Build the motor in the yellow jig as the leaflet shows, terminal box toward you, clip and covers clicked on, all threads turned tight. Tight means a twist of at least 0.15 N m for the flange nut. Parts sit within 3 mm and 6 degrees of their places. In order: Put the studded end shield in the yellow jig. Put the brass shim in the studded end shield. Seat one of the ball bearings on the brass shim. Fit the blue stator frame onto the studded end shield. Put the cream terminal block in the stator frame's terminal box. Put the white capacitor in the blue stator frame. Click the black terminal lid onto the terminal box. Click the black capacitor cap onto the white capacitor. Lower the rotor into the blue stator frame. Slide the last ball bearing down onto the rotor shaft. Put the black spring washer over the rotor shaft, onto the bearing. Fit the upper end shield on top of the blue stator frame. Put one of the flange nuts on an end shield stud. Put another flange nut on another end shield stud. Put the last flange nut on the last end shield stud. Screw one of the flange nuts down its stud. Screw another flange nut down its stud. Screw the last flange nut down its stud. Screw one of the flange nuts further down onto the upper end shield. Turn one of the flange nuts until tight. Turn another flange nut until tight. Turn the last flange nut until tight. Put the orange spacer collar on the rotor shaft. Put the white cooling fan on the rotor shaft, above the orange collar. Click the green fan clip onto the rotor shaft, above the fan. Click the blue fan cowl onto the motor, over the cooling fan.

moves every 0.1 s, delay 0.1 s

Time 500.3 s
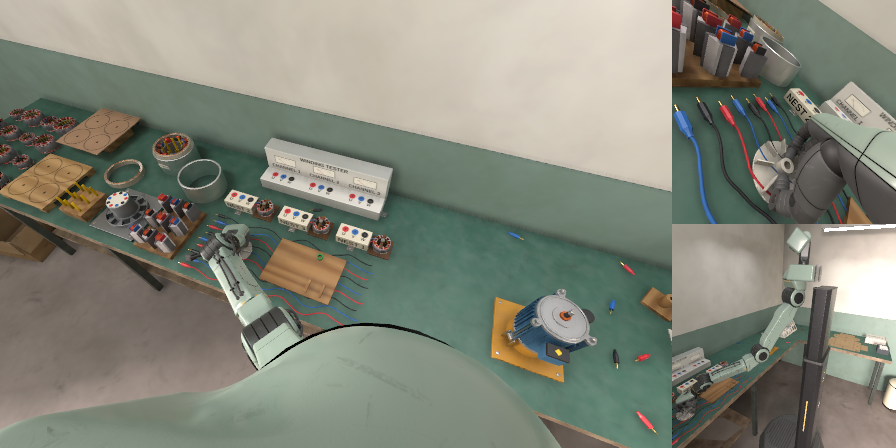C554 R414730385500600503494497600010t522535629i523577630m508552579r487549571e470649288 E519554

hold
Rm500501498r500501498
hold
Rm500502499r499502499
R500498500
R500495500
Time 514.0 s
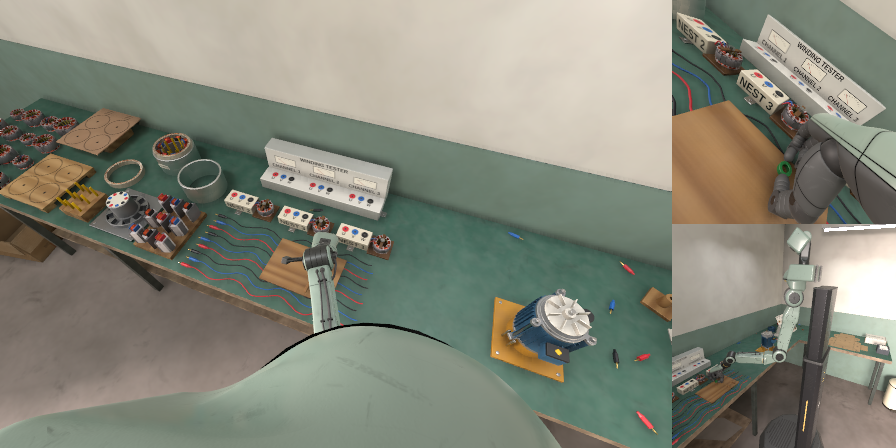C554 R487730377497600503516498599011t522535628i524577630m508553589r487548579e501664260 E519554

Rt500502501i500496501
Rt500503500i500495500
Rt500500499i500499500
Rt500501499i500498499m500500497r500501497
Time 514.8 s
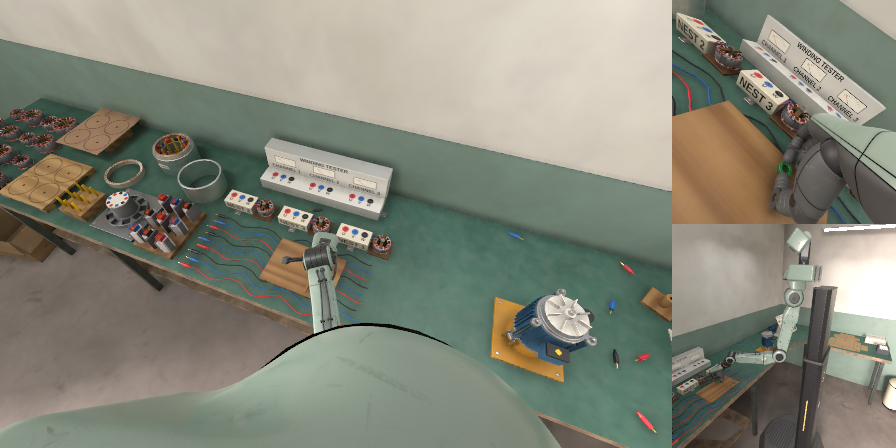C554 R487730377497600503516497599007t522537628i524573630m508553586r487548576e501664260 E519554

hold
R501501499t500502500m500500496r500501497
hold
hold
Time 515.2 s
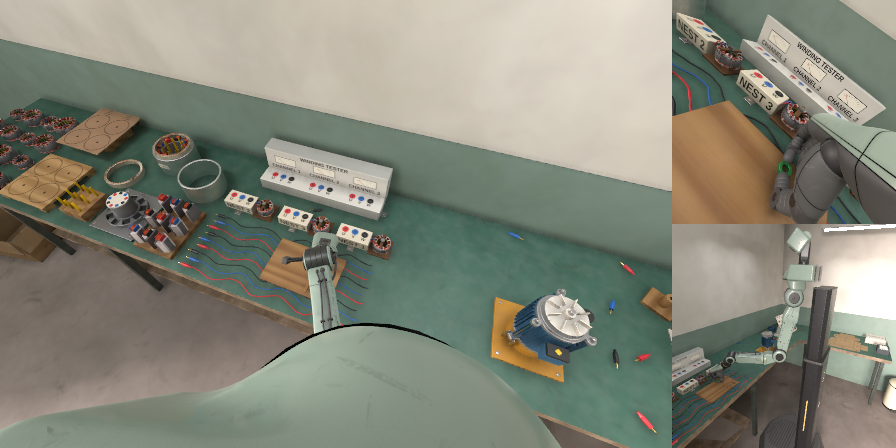C554 R487730377497600503516497599007t522537628i524573630m508553581r487549572e501664260 E519554

R500501499r500501498
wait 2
R504488498
R511475495
R525465490
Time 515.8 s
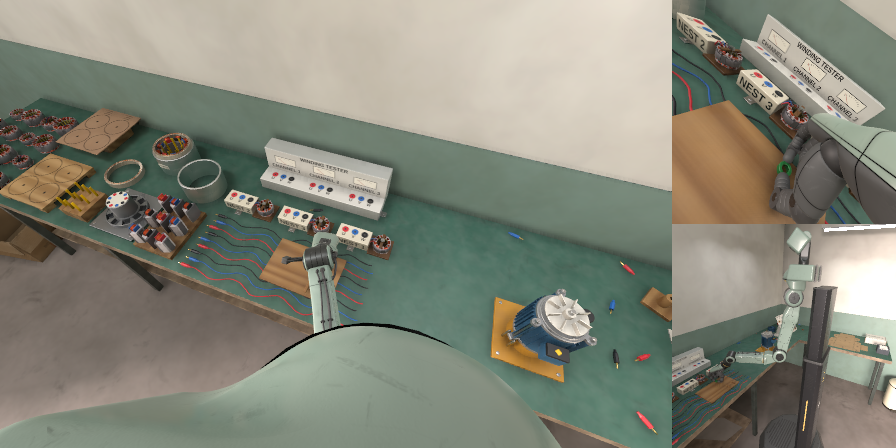C554 R487728376497600503516498599007t522537628i524573630m508553579r487550570e501664259 E519554

R538462483500501500500
R545460480500502500500
R546460480499502500500
R546460481499502500500
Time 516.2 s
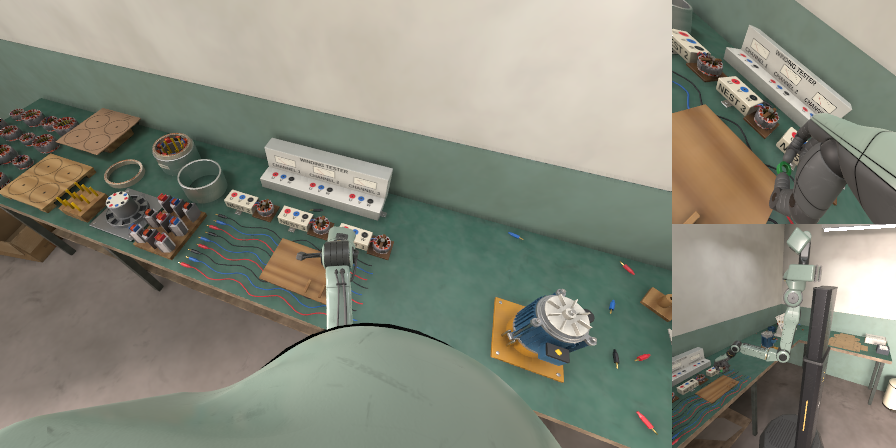C554 R502711370497600504517497598007t522537629i524573630m508553579r487550570e503665252 E519554

R546460481
R546460481499502499500
R547460480499502499500
R547460480499502500500
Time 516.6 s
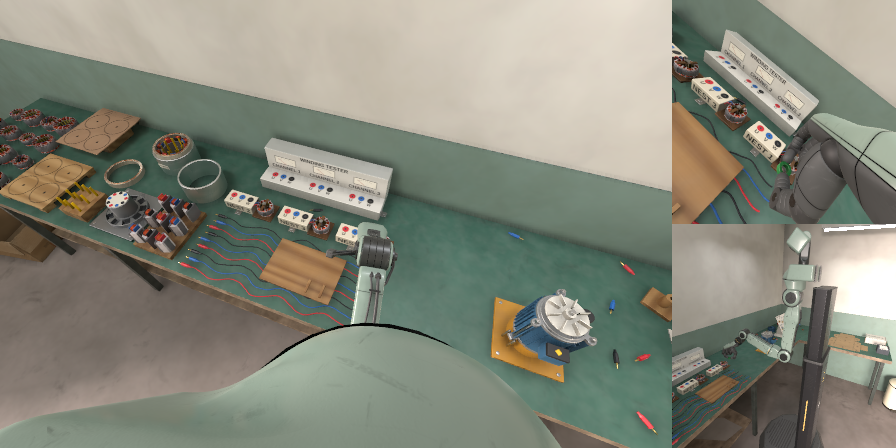C554 R522694362497600504520497598007t522537629i524573630m508553579r487550570e505665250 E519554

R547460481499502500500
R548462481499502499500
R550465480499502499500
R553477478499502500500
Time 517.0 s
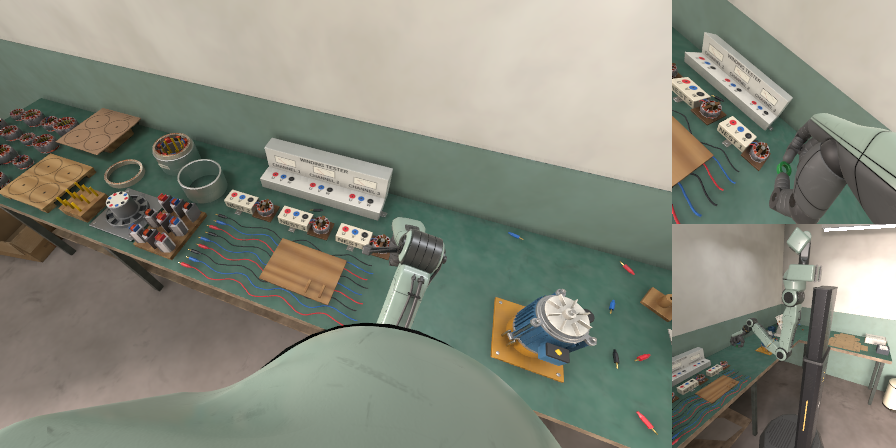C554 R543676353497600504523497597007t522537629i524573630m508553579r487550570e509665254 E519554

R558488476499502500500
R560496475499502499500
R559499475499502499500
R559500476499503500500
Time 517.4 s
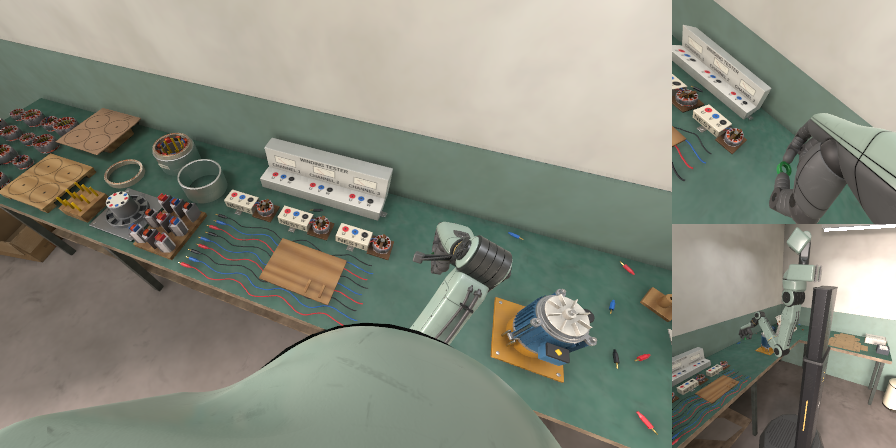C554 R567670342497600504525497597007t522537629i524573630m508553579r487550570e518663259 E519554

R559500475499503500500
R560500475500503499500
R559500475
R559500475500502499500
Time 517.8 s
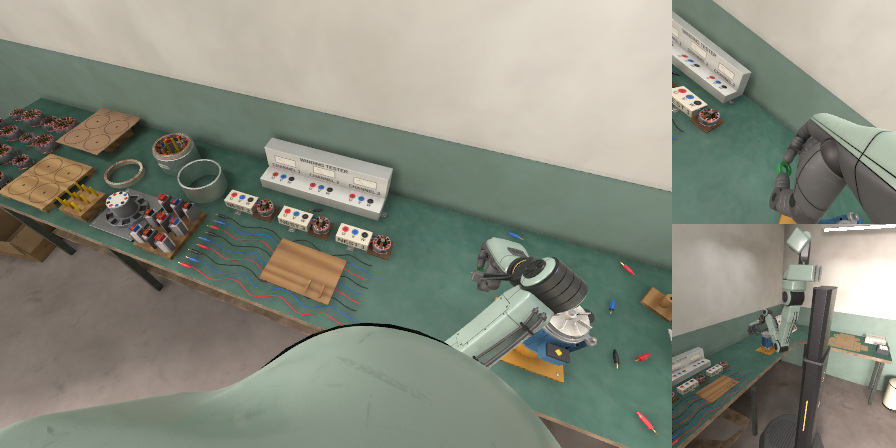C554 R593670331497600504529498596007t522537629i524573630m508553579r487550570e531661260 E519554

R559499476499503499500
R559499476499503499500
R558500475500502499500
R557500475500502499500
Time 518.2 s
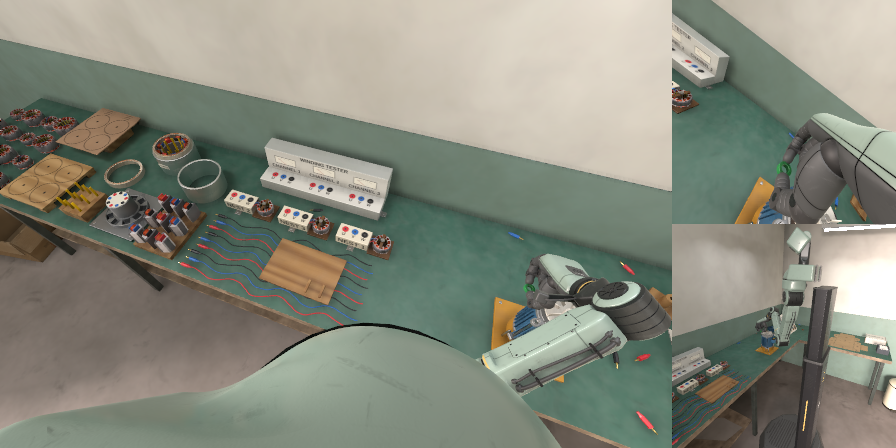C554 R619670320497600503532498595007t522537629i524573630m508553579r487550570e546655260 E519554

R554500477500503499500
R539505484
R523510491
R509508497
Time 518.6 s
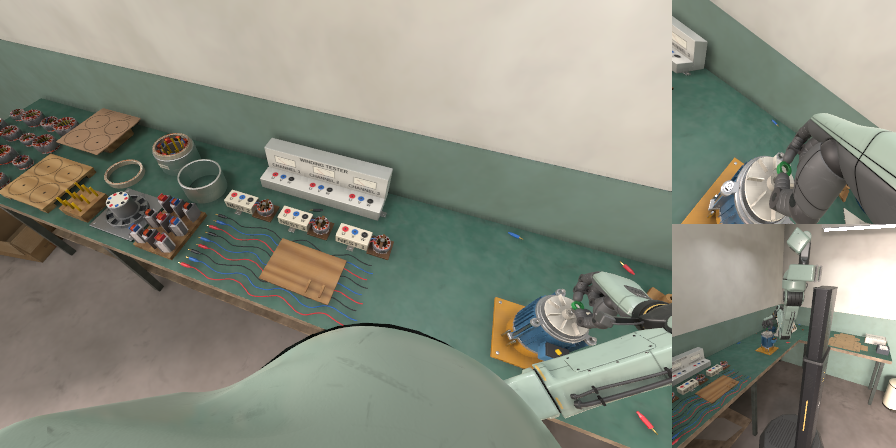C554 R641671311497600504535498594007t522537629i524573630m508553579r487550570e560647258 E519554

R501502500
hold
hold
R495504501498501501500
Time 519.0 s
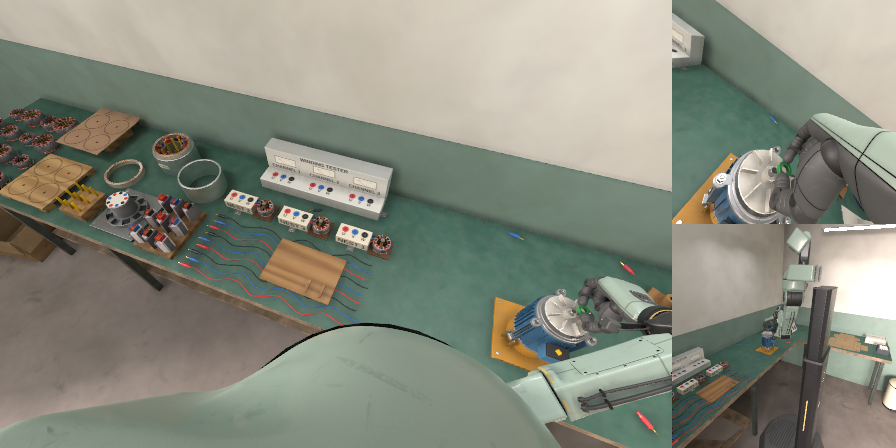C554 R644673309498600504535497594007t522537629i524573630m508553579r487550570e562646257 E519554

R490507502497500503500t500503498i501496499
R493506502
R498503502
R501502501
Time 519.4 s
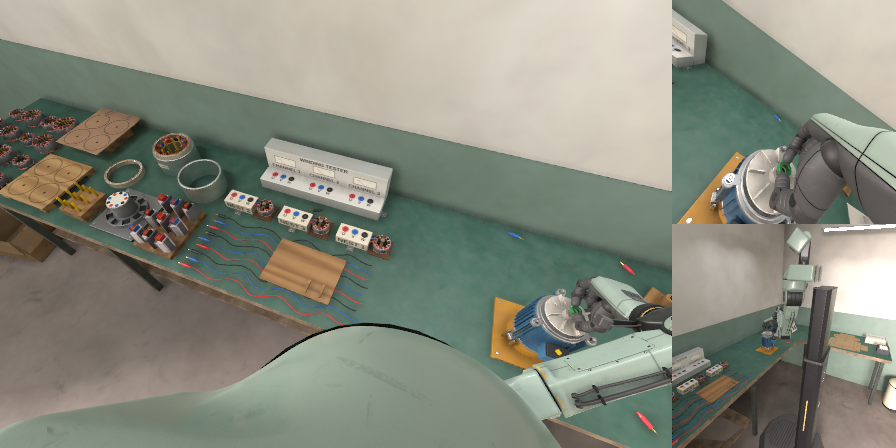C554 R641675310495600501535501594007t522537628i524573631m508553579r487550570e560647258 E519554

R502502501
hold
R501501501
R501502501
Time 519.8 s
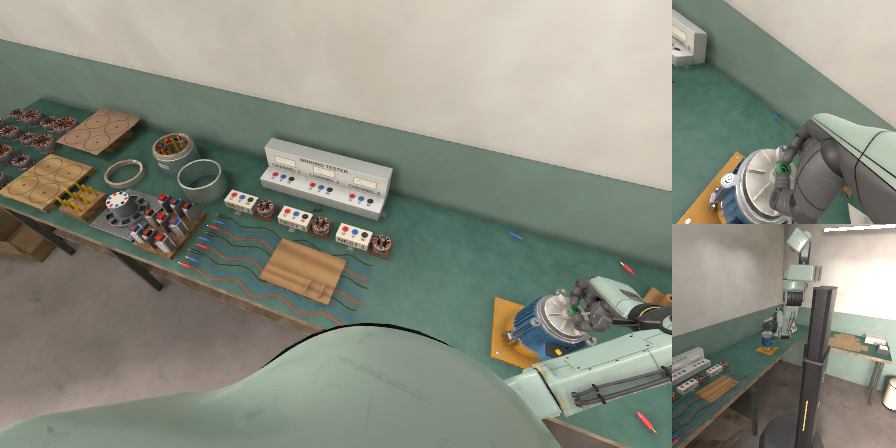C554 R642676310495600501535501594007t522537628i524573631m508553579r487550570e561647258 E519554

hold
R500502500
R499502500
R499504500
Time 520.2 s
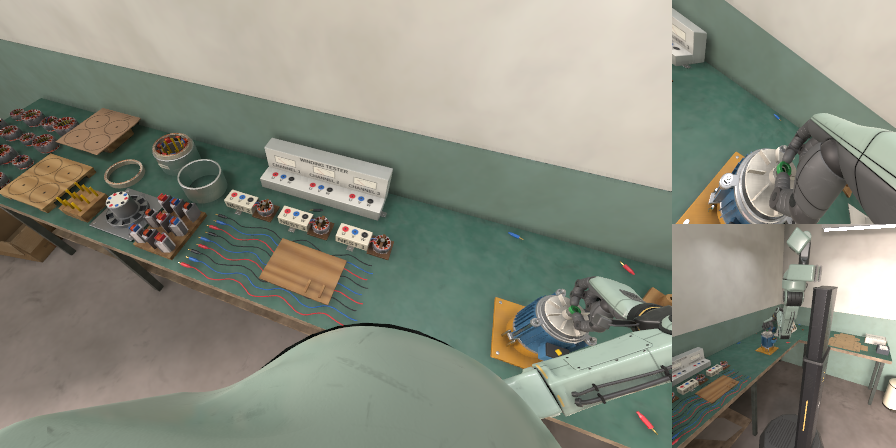C554 R642676311495600501535501594007t522537628i524573631m508553579r487550570e561647258 E519554

R500506500
R500505500
hold
hold
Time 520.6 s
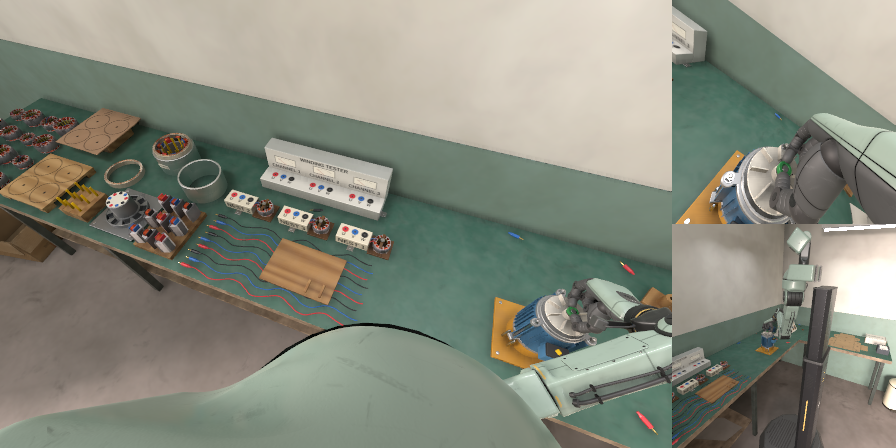C554 R642678311495600501535501594006t522537628i524573631m508553579r487550570e560647258 E519554

Rt499502500i500497499
Rt500501500i500499500
Rt500499500i500501500
hold
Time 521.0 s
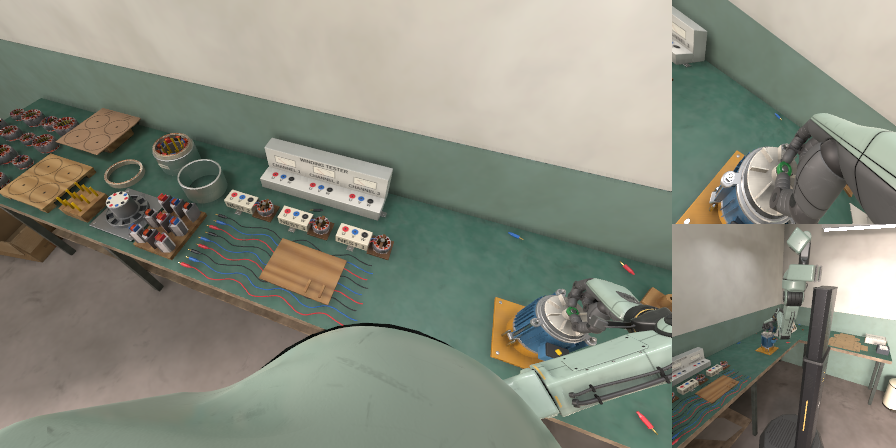C554 R642678311495600501535501594007t522537628i524573631m508553579r487550570e560647258 E519554

Ri500501500
R500499500t500499500i500501500
R500493500t500496500i500503500
R500488500t500494501i499506499m500500503r500499503
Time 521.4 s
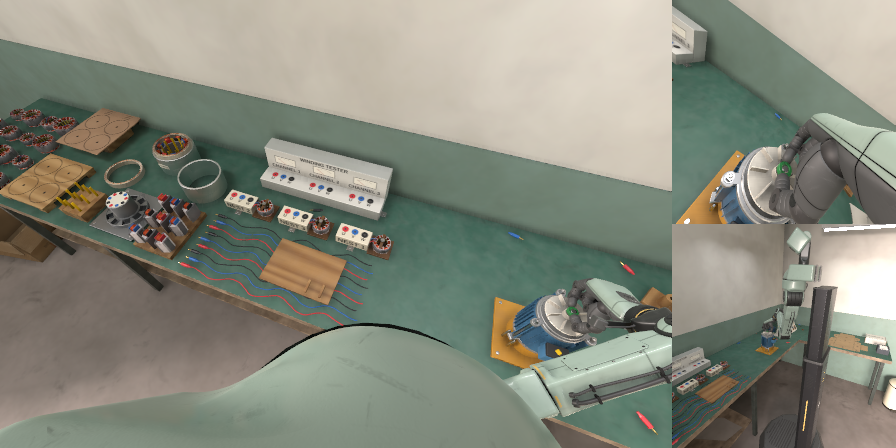C554 R642678311495600501535501594009t522535628i524575631m508553579r487550570e560647258 E519554

R500491500t500496500m500500506r500499506
Rt500499500i499503500m500500507r500499507
Rt500502500m500500506r500499506
Rm500500504r500499504
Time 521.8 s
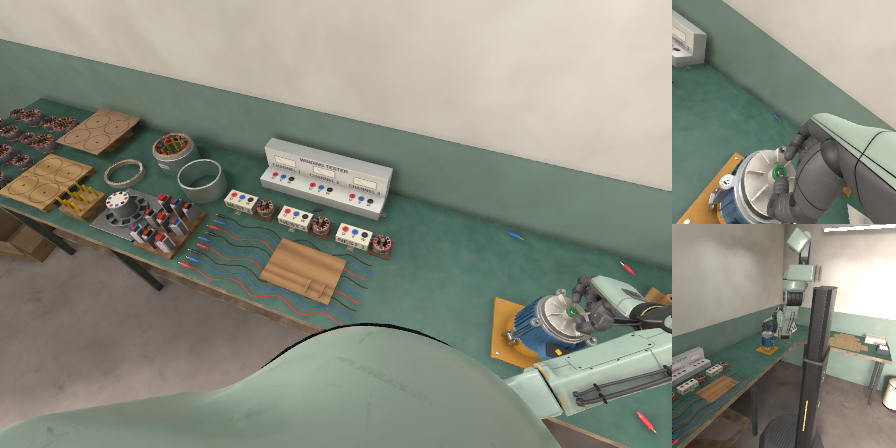C554 R642675311495600501535501594016t522531628i523581630m508553586r487549576e561647258 E519554

Ri500498500m500500503r500500503
R500500501501501499500t500504500i500495500
R500500501501501498500t500507500i501492500
R500500501501500498500t500510500i501495500
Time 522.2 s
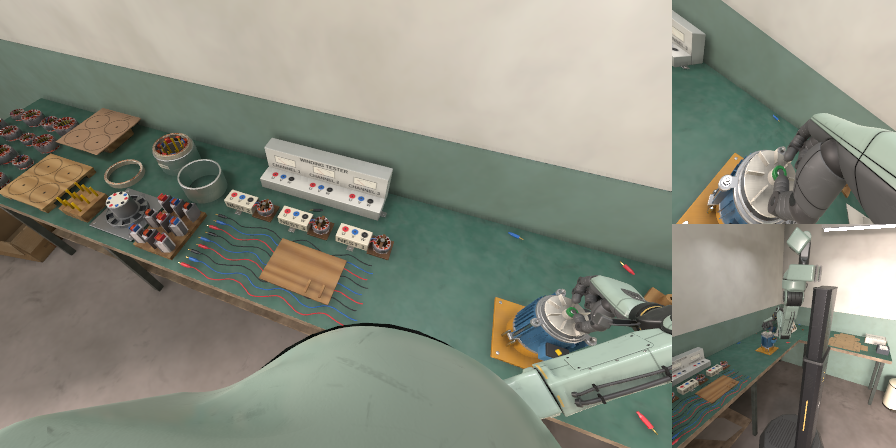C554 R642675311496600502536500593012t522534629i523578631m508552589r487549580e561647258 E519554

Ri501495500
Rt500498499i500497499
Rt501506495i502488494m500500497r500500497
Rt500496500i500498500m499500500r500499500
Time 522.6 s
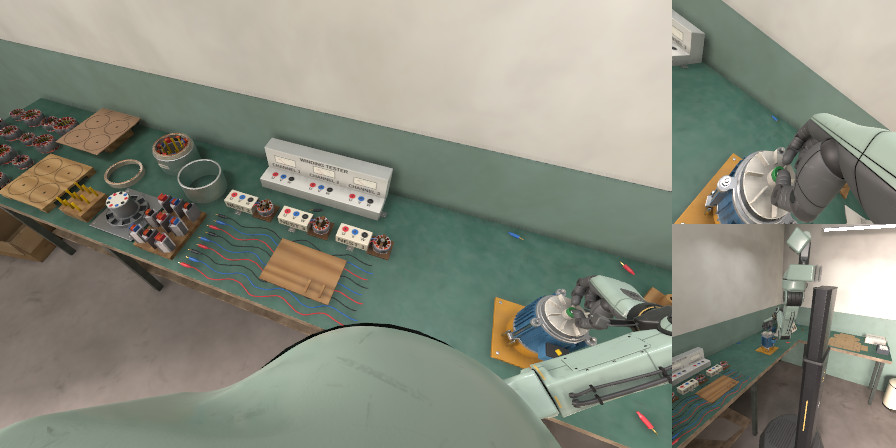C554 R642675311497600503535499593002t522540628i524571630m508552589r487549580e560647258 E519554

Rt500501501m500500501r500500501
Rt500499502i500501502r500500501
Rt501512495i502489494m500500498r500501498
Rt500501500i500501500m499500500r499500500
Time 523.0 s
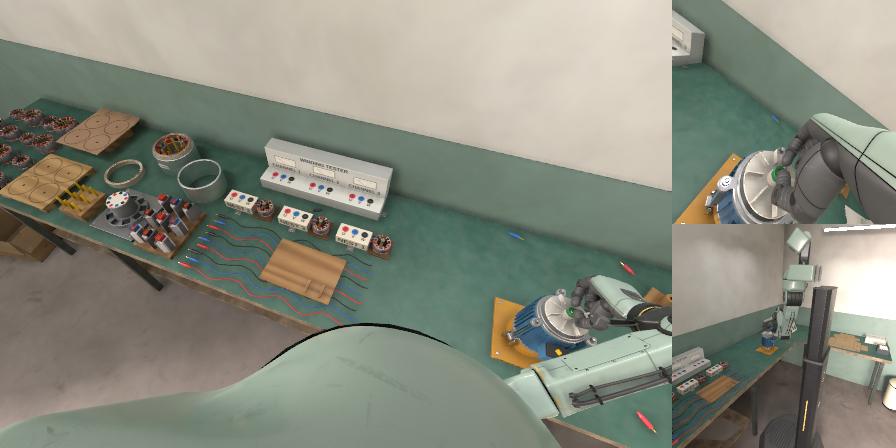C554 R642675311497600502536499593000t522542628i525568630m508552590r487549580e560647258 E519554

Rt500499501m500500501r500500501
hold
R500501500
R500505500t500500501
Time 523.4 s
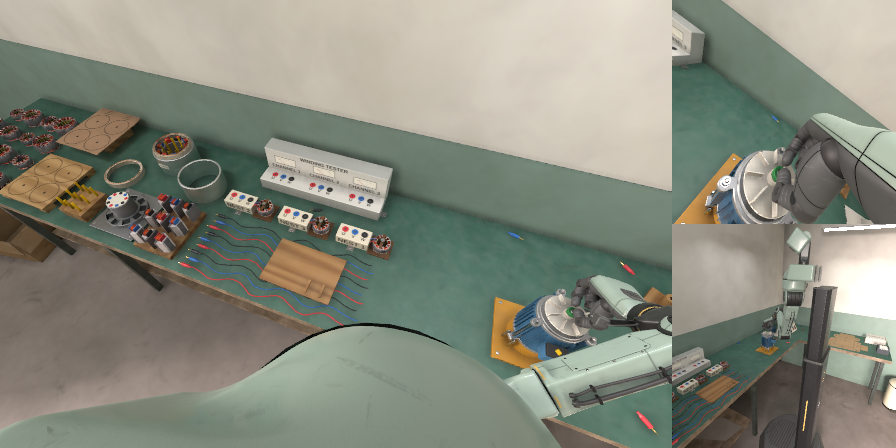C554 R642675311497600502536499593000t522543628i525569630m508552590r487549580e560647258 E519554

R500509499
R500511499
R500513500
R500513500499499501500
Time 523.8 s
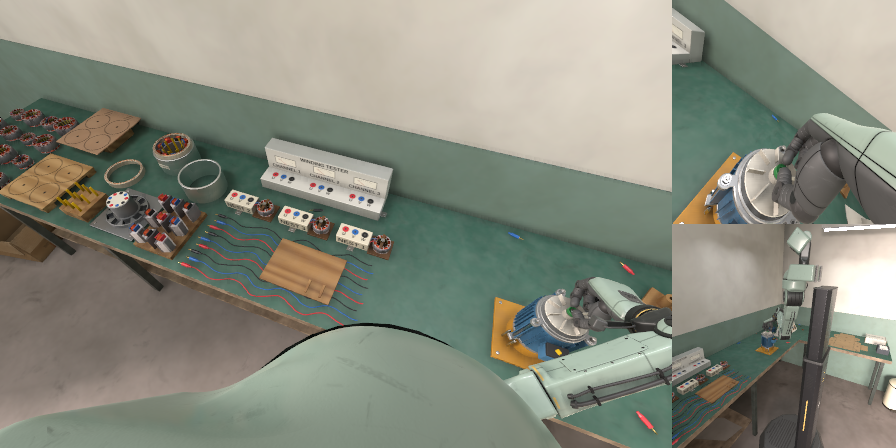C554 R643677311498600503536498593000t522544627i525570629m508552590r487549580e560648258 E519554

Rt500501501i500497500m500500498r500500498
R500513500499500501500m500500497r500500497
Rm500500496r500500497
Rr500500498
